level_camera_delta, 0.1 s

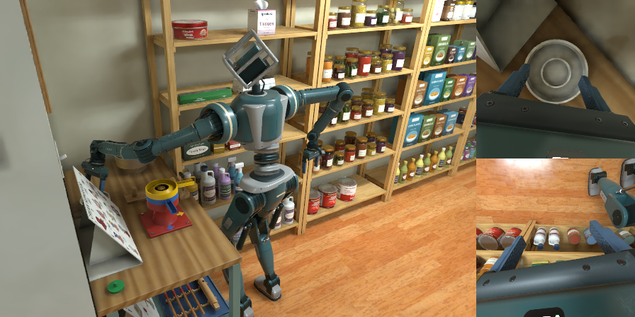R 429 995 1872, 0 100 -1, -72 0 -69, 110. L -674 893 1449, -17 94 -30, -86 1 52, 84. Base. Camera 1751, 0 45 89, 100 0 0

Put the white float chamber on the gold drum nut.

R500500500 L499503499 B500500500
